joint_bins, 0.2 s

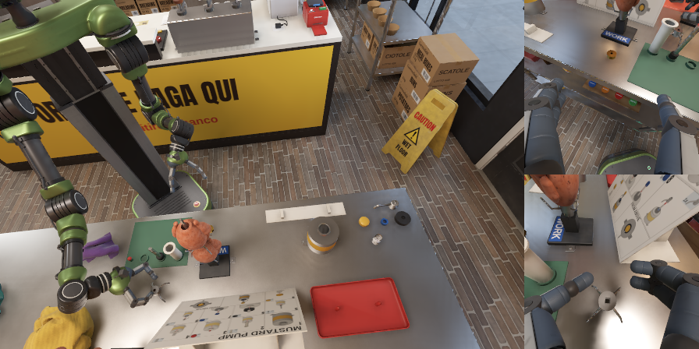R joints 14 38 59 56 -107 10, 746 -198 897, 60 57 -56, 77 -60 21, 45, tips 0 -32 129, 12 31 130, -12 31 131. L joints 3 -21 134 54 -81 59, 466 118 913, 76 -21 -61, -26 -97 1, 126, tips 0 75 145, 12 -74 146, -12 -74 146. Torso joints 569. Base. Camera 1184 22 1830, -47 32 -82, 65 75 -8

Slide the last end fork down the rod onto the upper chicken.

129 127 126 127 129 125 92 128 128 128 128 128 128 128 127 129 128 128 128 128 128 128 255 128 128 128 128 128 128 128 128 128 128 128 128 128
